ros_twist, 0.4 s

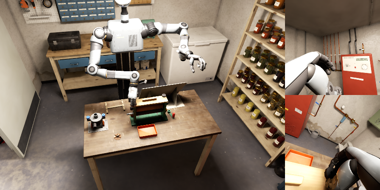R 521 -24 247, 1 -1 -100, 92 -39 1, 24, tips 16 26 123, 25 68 124, 6 65 123, -14 43 56. L 589 421 552, 81 -13 -58, -52 -62 -59, 45, tips 17 -16 123, 26 -77 125, 6 -77 125, -13 -40 67. Base. Camera 1579 -204 1288, -73 17 -66, 22 98 1

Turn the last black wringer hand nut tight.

right_twist: {linear: {x: 0.001, y: 0.002, z: 0.000}, angular: {x: 0.01, y: 0.01, z: 0.07}}
right_gripper: {position: 0.029}
right_thumb: {thumb_x: -0.010, thumb_y: -0.029, thumb_z: 0.006}
right_index: {index_x: 0.000, index_y: 0.018, index_z: 0.003}
right_middle: {middle_x: 0.000, middle_y: 0.013, middle_z: 0.004}
right_ring: {ring_x: 0.000, ring_y: 0.000, ring_z: 0.000}
left_twist: {linear: {x: 0.000, y: 0.000, z: 0.000}, angular: {x: 0.00, y: 0.00, z: 0.00}}
left_gripper: {position: 0.045}
left_thumb: {thumb_x: 0.000, thumb_y: 0.000, thumb_z: 0.000}
left_index: {index_x: 0.000, index_y: 0.000, index_z: 0.000}
left_middle: {middle_x: 0.000, middle_y: 0.000, middle_z: 0.000}
left_ring: {ring_x: 0.000, ring_y: 0.000, ring_z: 0.000}
cmd_vel: {linear: {x: 0.000, y: 0.000}, angular: {z: 0.002}}
